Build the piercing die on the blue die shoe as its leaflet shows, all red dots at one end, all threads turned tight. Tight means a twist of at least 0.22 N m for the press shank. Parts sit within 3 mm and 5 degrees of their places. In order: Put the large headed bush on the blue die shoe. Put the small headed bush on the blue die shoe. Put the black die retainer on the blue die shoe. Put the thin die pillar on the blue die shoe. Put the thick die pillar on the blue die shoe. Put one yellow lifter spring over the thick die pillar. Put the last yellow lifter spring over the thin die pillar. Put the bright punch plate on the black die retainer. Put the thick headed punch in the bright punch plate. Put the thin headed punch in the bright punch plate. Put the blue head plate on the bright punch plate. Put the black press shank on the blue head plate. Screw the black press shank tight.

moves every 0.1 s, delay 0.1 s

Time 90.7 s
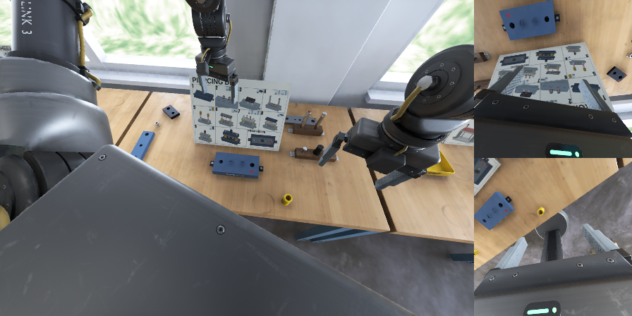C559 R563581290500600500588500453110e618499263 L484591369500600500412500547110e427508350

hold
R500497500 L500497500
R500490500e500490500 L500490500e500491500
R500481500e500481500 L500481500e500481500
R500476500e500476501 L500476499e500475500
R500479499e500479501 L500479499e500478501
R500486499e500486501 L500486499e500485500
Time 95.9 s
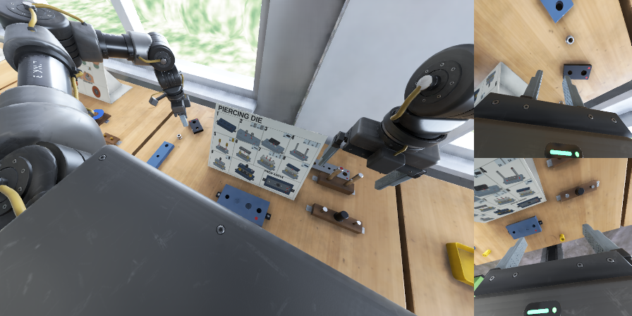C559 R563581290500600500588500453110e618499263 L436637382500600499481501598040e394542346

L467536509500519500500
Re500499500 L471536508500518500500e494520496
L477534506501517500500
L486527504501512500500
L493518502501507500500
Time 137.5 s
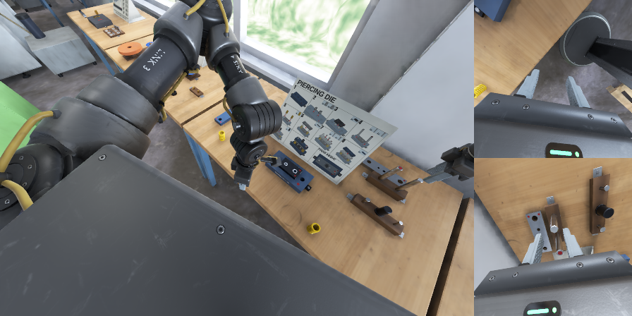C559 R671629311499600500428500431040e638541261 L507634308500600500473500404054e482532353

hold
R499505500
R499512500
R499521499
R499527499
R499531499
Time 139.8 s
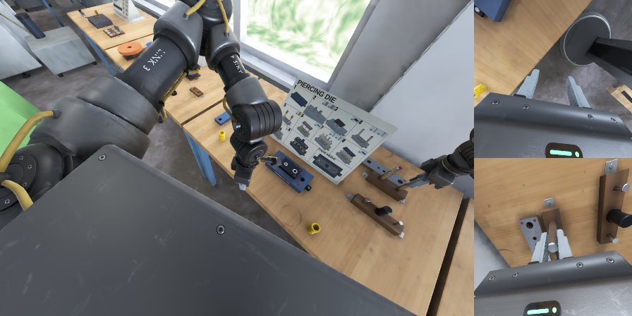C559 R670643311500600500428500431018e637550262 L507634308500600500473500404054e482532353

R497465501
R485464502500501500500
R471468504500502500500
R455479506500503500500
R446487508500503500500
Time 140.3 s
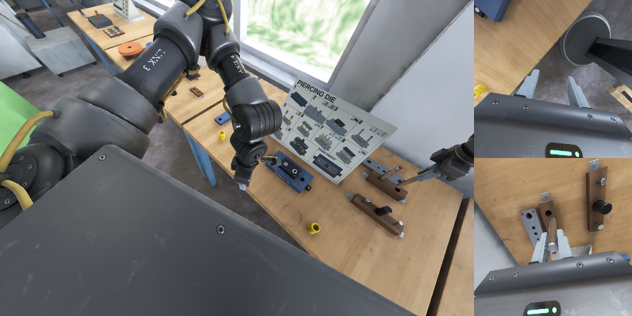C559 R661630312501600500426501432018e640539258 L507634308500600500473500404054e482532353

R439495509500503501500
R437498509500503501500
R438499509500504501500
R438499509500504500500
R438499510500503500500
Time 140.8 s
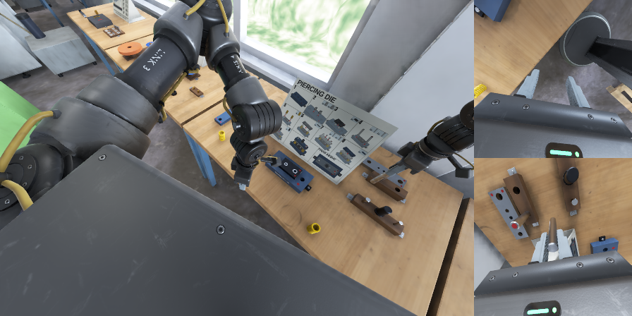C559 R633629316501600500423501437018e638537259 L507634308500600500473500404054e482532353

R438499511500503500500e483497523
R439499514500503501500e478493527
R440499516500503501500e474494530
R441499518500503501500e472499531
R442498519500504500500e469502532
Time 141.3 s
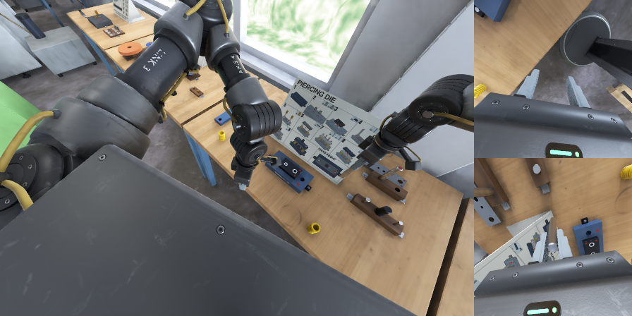C559 R604629323500600500420500441018e628536271 L507634308500600500473500404054e482532353

R442499522500504500500e465503533
R442499524500503500500e458496534
R443499526500503500500e454494533
R445498527500503500500e452496531
R445499527500503500500e452502528
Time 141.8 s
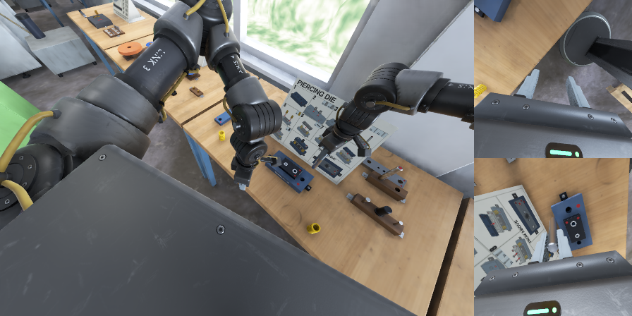C559 R577628334500600500416500445018e608535287 L507634308500600500473500404054e482532353

R446500526500503500500e450505526
R447502525501503500500e449507523
R450503524501503500500
R458510520500503500500
R467515516500503500500
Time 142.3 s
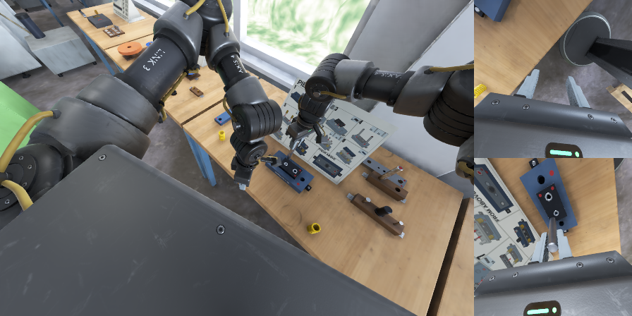C559 R553630345500600500414500450018e584539297 L507634308500600500473500404054e482532353

R482517509
R493515504
R500511500
R501507499
R500503499
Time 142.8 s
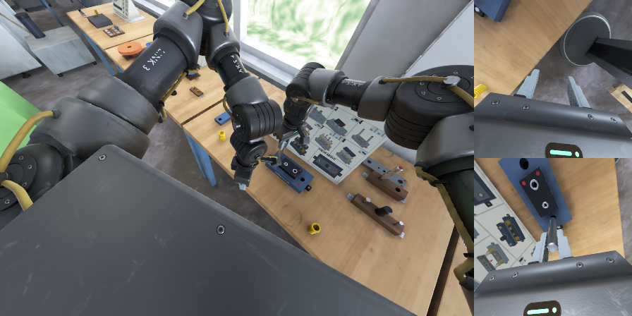C559 R548637348500600500413500451018e578545299 L507634308500600500473500404054e482532353

hold
hold
hold
hold
hold
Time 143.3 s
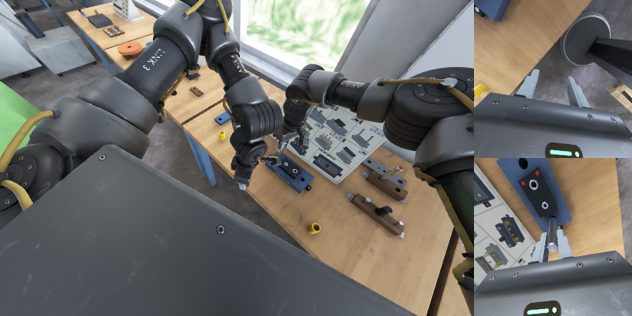C559 R548637348500600500413500451018e578545299 L507634308500600500473500404054e482532353

hold
R500498499
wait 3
R499500500
hold
R498503501
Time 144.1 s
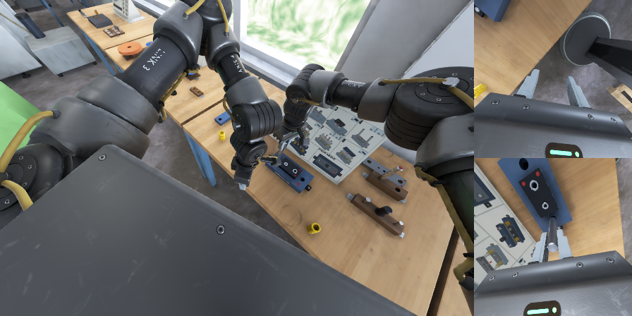C559 R548637348500600500413500451018e578545299 L507634308500600500473500404054e482532353

R498505501
R498509500
R499511500
R500514499
R500519500
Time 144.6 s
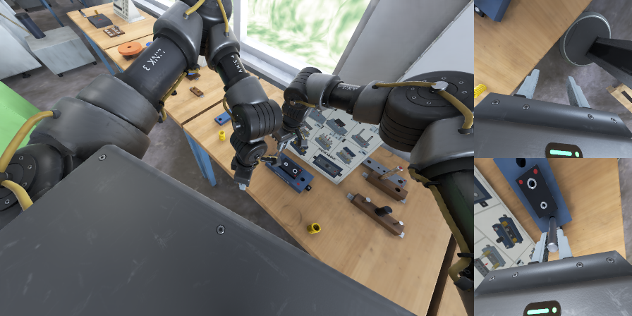C559 R547639348500600500413500451018e577547300 L507634308500600500473500404054e483532353

R500522500
R500522501
R500518501
hold
hold
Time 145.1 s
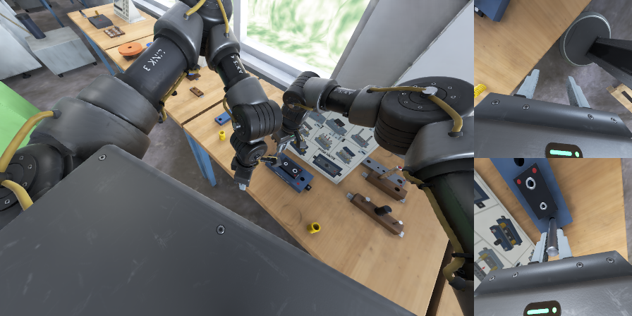C559 R548642349500600500413500451018e577549301 L507634308500600500473500404054e483532354

hold
hold
R500512500
R500508500
R500503500
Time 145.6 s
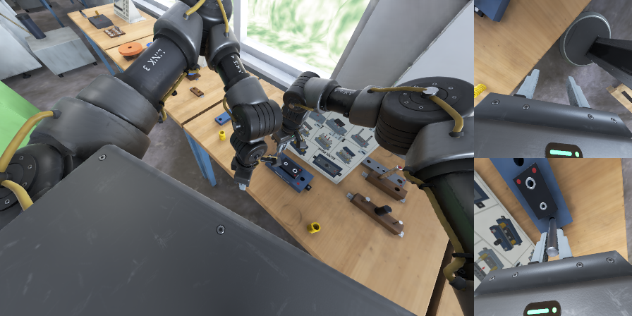C559 R548642349500600501413500451018e577548301 L507634308500600500473500404054e483532354

R500497500
R500492500
R500487500
R500485499
R500489498
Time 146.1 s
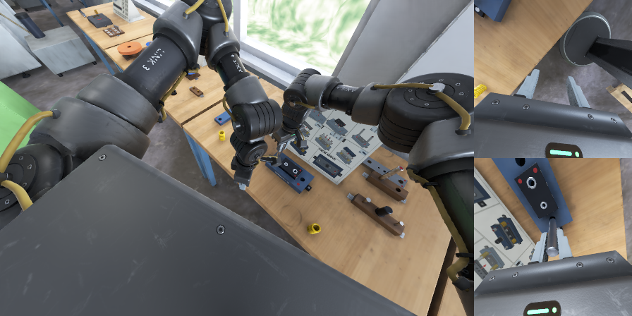C559 R547639348500600500413500451018e577546299 L507634308500600500473500404054e482531352

R500494499
hold
hold
R500499500
hold
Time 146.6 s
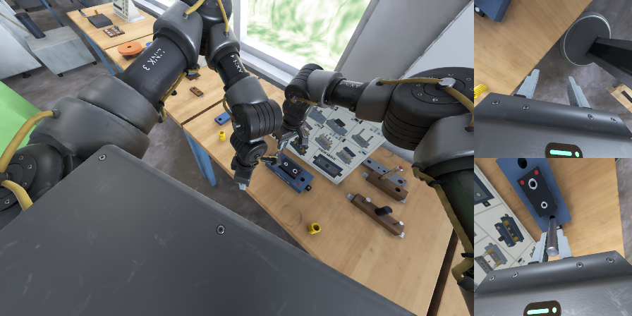C559 R547637348500600500413500451018e577545299 L507634308500600500473500404054e482532352

hold
R499501500
R499503500
R499506500
R500509500
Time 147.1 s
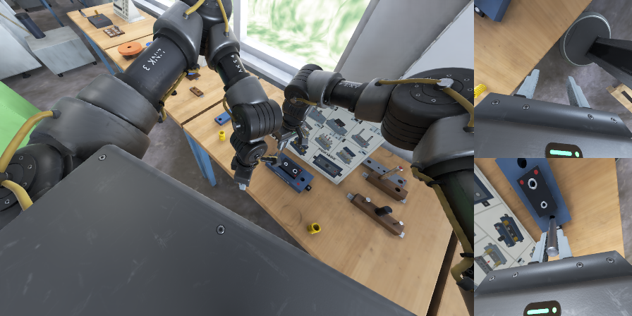C559 R547638348500600500413500451018e577546299 L507634308500600500473500404054e482532353

R500511500
R500512500
R500513500
R500511500
R500513499
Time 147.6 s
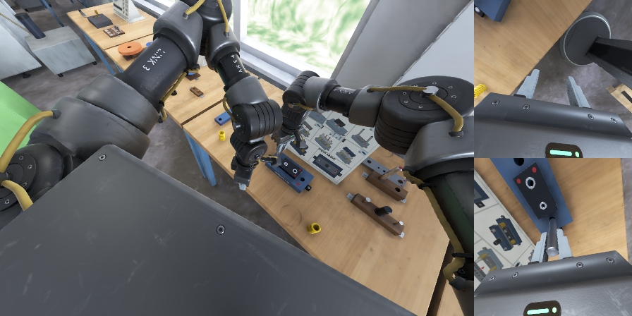C559 R547642349500600500413500451018e576549300 L507634308500600500473500404054e483532353

R500514500
hold
hold
hold
hold
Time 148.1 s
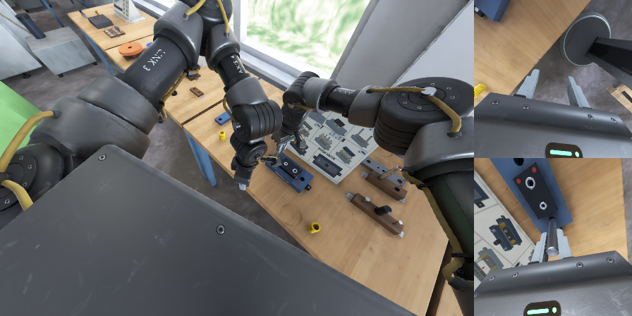C559 R548642349500600500413500451018e576549301 L507634308500600500473500404054e483532354

R500511500
R500508500
R500503500
R500497500
R500492500
R500486500
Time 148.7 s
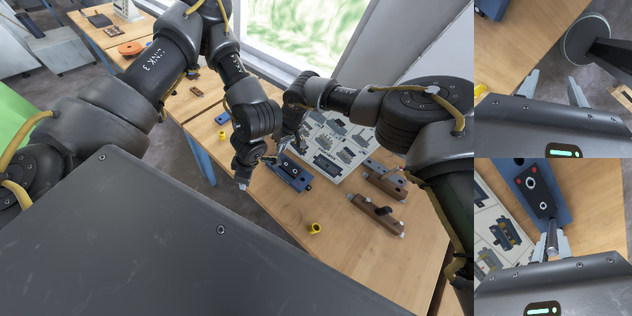C559 R547641348500600500413500451018e576548299 L507634308500600500473500404054e482532352

R500485499
R500489498
R500494499
hold
hold
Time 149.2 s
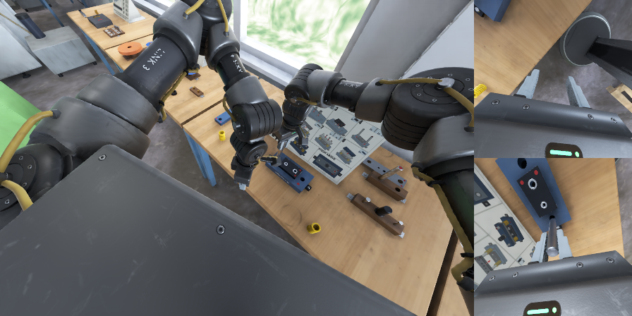C559 R547637348500600500413500451018e577545299 L507634308500600500473500404054e482532353

hold
hold
R499501499
R500502500
R500505500
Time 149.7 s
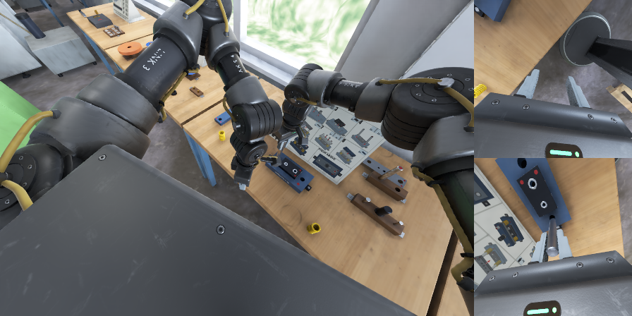C559 R547638348500600500413500451018e577545300 L507634308500600500473500404054e482532353

R500507500
R500511499
R500512500
R500513500
R500512500
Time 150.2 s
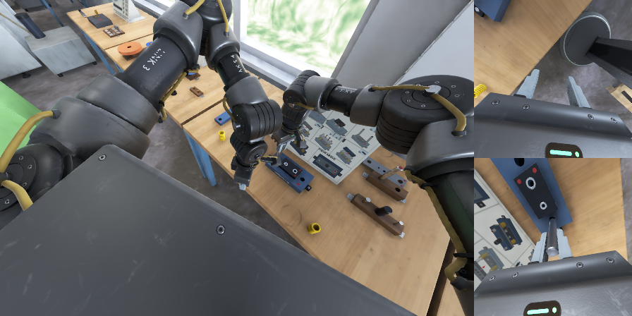C559 R547642348500600500413500451018e576548300 L507634308500600500473500404054e482532353

R500512499
R500514500
hold
hold
R500515500
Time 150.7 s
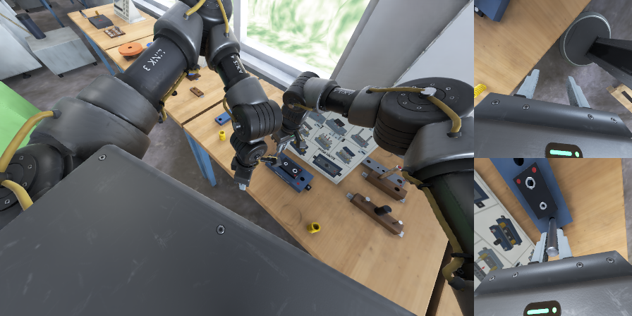C559 R548642349500600500413500451018e576549301 L507634308500600500473500404054e483532354

hold
hold
R500512500
R500509500
R500503500
R500498500
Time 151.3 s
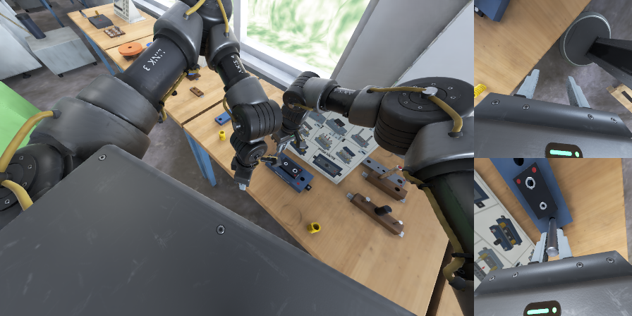C559 R547642349500600500413500451018e576548300 L507634308500600500473500404054e483532353

R500492500
R499486500
R499485499
R500489498
R500494499
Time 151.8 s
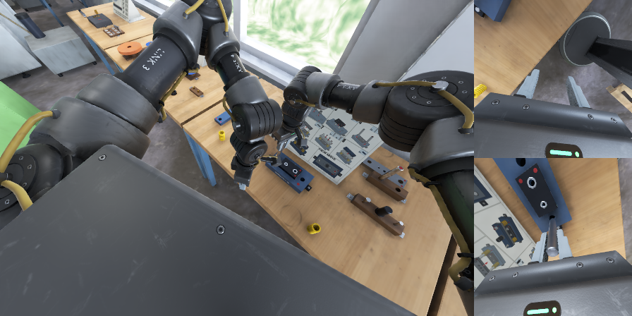C559 R547638348500600500413500451018e577545300 L507634308500600500473500404054e482532353

hold
hold
R500499500
hold
hold
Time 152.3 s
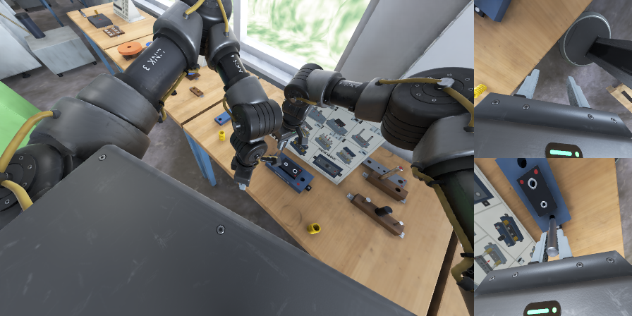C559 R547637348500600500413500451018e577545299 L507634308500600500473500404054e482532353

R501500499
R502501499
R502502498
R502504498
R501506498
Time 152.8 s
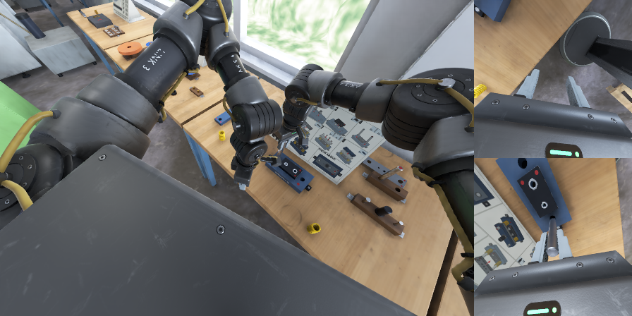C559 R548638347500600500413500451018e578545299 L507634308500600500473500404054e482532353

R501509499
R500510499
R500511499
R500512500
R500512500
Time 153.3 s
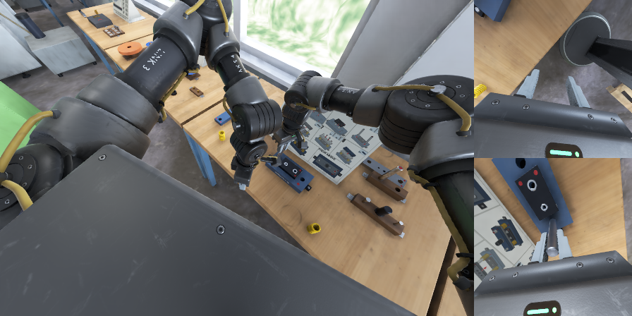C559 R548642347500600500413500451018e577549299 L507634308500600500473500404054e482532353

R500513500
R500512499
R500509500
R500505500
hold
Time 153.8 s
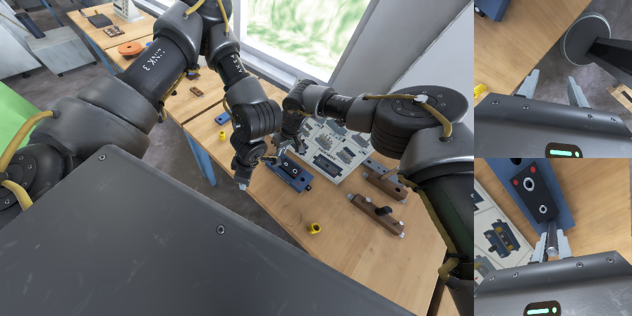C559 R548648347500600500413500451018e576553299 L507634308500600500473500404054e482532353

hold
R500501499500500500513
hold
hold
R500500500
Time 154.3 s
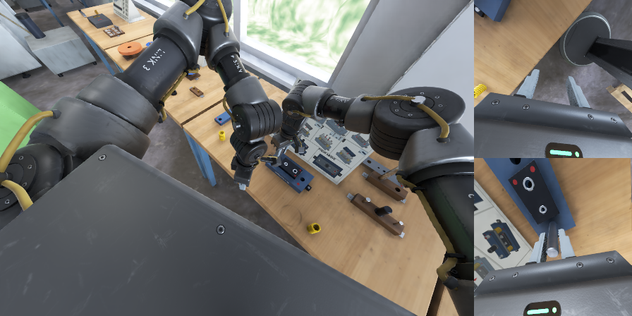C559 R548648347500600500413500451031e576553300 L507634308500600500473500404054e482532353

hold
hold
R500492500
R500483500
R500471500
R502463499500500500511
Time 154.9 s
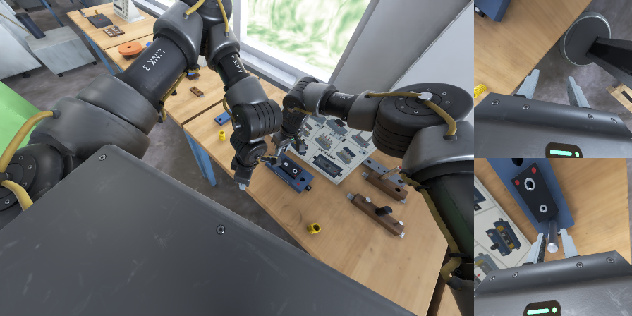C559 R548643347500600500413500451031e577549299 L507634308500600500473500404054e482532353

R510458495
R521458491
R534467485
R546477481
R553488477
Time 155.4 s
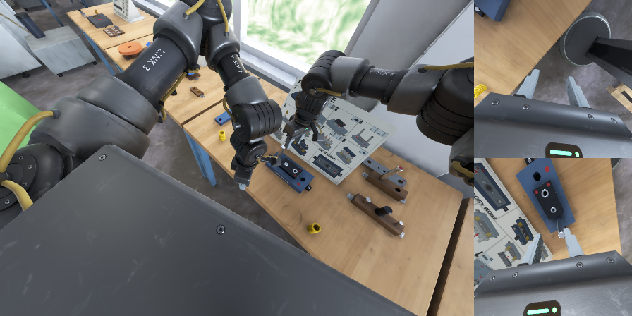C559 R559626343500600500413500451042e592536295 L507634308500600500473500404054e483532353

R555494477
R555497477e548492474
R556498477e544492473
R556499478e541493472
R557499480
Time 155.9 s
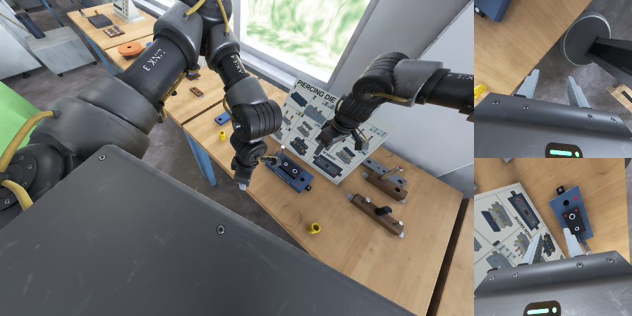C559 R586625332500600500413500451042e614533283 L507634308500600500473500404054e482532353

R557498483
R558498485
R558499488
R558499490
R559499493
